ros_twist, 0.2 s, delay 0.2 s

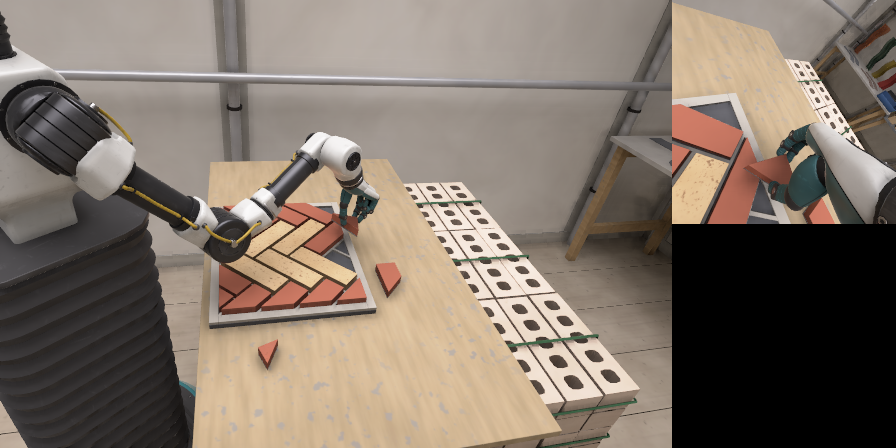R 576 -320 980, -14 1 -99, 99 -6 -14, 35, tips 15 20 124, 24 70 125, 6 70 125, -10 42 56, -22 42 51. Base. Camera -198 -885 1616, 65 51 -57, 66 -75 8

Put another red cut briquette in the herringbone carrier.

twist: {linear: {x: 0.097, y: 0.205, z: -0.012}, angular: {x: 0.01, y: 0.07, z: 0.28}}
gripper: {position: 0.021}
thumb: {thumb_x: 0.000, thumb_y: 0.000, thumb_z: 0.000}
index: {index_x: 0.000, index_y: 0.000, index_z: 0.000}
middle: {middle_x: 0.000, middle_y: 0.000, middle_z: 0.000}
ring: {ring_x: 0.000, ring_y: 0.000, ring_z: 0.000}
little: {little_x: 0.000, little_y: 0.000, little_z: 0.000}
cmd_vel: {linear: {x: 0.000, y: 0.000}, angular: {z: 0.00}}
